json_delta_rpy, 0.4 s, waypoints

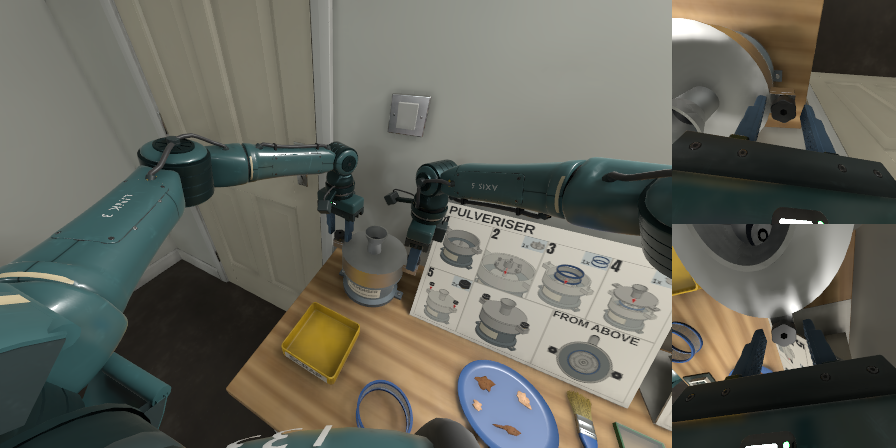R 558 15 156, 0 1 -100, 100 -10 0, 48. L 579 215 156, 0 0 -100, 27 96 0, 45. Base. Camera 110 33 564, 74 30 -60, 38 -92 0

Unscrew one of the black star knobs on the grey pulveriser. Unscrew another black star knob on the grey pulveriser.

{"right": {"position": {"x": -0.4, "y": 0.0, "z": 0.6}, "rotation": {"roll": 0.0, "pitch": 0.1, "yaw": 2.0}, "grip": 0.00}, "left": {"position": {"x": 0.3, "y": 0.1, "z": 0.5}, "rotation": {"roll": 0.1, "pitch": 0.0, "yaw": 1.9}, "grip": 0.00}, "base": {"forward": -0.6, "left": -0.1, "turn_left": 0.0}}
